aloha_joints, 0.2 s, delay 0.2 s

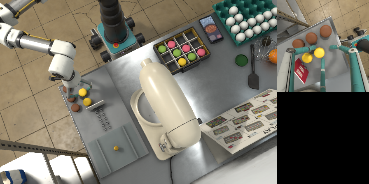R joints 120 75 -109 120 98 -91 -78, 495 -389 34, 0 0 -100, -55 84 0, 57, tips 0 -35 199, 30 17 199, -30 17 200. Torso joints 284. Base. Camera 966 -275 1189, -26 11 -96, 48 87 -3
[2.092, 1.301, -1.900, 2.102, 1.706, -1.591, -1.368, 0.33, 0.000, -0.035, 0.199, 0.030, 0.017, 0.199, -0.030, 0.017, 0.200, 0.284, 0.000, 0.000, 0.000]

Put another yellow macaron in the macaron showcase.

[2.082, 1.303, -1.903, 2.104, 1.696, -1.581, -1.368, 0.32, 0.000, -0.033, 0.199, 0.029, 0.017, 0.199, -0.029, 0.017, 0.200, 0.284, 0.000, 0.000, 0.000]
